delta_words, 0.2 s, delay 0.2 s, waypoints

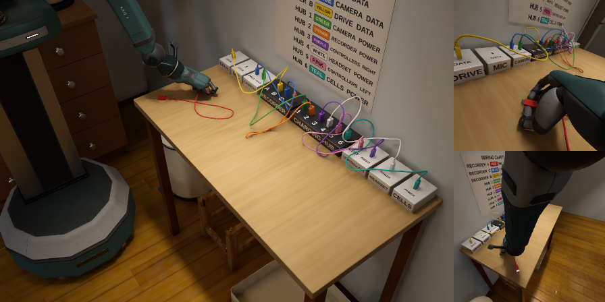R -115 899 1268, 23 89 40, 87 0 -50, 8, tips 16 30 106, 19 61 109, 6 45 63. Base. Camera 897, -3 68 73, 100 5 0

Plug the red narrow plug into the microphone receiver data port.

R left 4 near 6 ccw 1 open 1t500499500i500500500m500500500 B500500500
